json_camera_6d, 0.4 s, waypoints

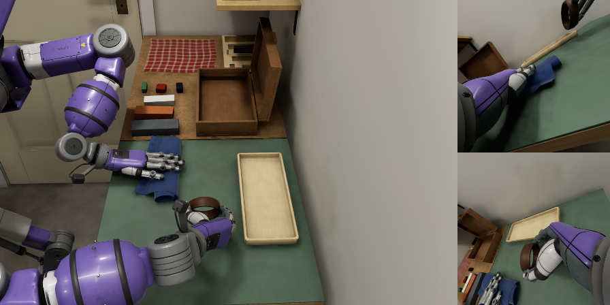R -52 122 915, -30 -30 91, 91 18 36, 65, tips 15 10 124, 21 89 126, 4 91 126, -13 85 122. L -211 88 1137, 37 68 64, -91 40 10, 30, tips 56 -104 74, 27 -143 97, 5 -154 101, -18 -146 97. Base. Camera 1634, 2 -75 -66
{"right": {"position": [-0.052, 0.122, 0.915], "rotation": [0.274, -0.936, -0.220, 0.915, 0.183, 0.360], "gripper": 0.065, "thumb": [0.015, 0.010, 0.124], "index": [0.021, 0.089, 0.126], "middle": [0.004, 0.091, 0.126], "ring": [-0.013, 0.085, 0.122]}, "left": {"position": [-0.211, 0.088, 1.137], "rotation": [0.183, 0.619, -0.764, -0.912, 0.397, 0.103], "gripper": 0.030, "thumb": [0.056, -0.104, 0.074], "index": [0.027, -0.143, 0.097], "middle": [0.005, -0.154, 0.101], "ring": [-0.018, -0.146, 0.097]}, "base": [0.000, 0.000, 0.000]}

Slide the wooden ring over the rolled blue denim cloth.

{"right": {"position": [-0.052, 0.122, 0.915], "rotation": [0.274, -0.936, -0.220, 0.915, 0.183, 0.360], "gripper": 0.050, "thumb": [0.015, 0.026, 0.123], "index": [0.020, 0.080, 0.126], "middle": [0.005, 0.085, 0.125], "ring": [-0.013, 0.085, 0.122]}, "left": {"position": [-0.184, 0.098, 1.135], "rotation": [0.271, 0.604, -0.749, -0.892, 0.450, 0.040], "gripper": 0.030, "thumb": [0.056, -0.104, 0.074], "index": [0.027, -0.143, 0.097], "middle": [0.005, -0.155, 0.101], "ring": [-0.017, -0.145, 0.098]}, "base": [0.000, 0.000, 0.000]}
